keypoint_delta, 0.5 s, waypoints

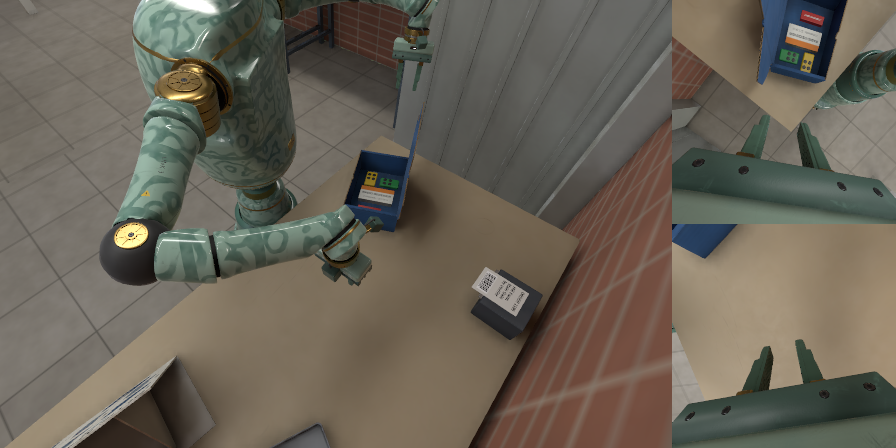R 6 655 334, 5 99 13, 79 4 -62, 32. L 204 571 930, -8 97 -25, -97 -2 24, 39. Base. Camera 836, -2 81 58, 100 2 0

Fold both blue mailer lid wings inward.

R569448622486497511507498529 L515509448497500502497501502 B500500500
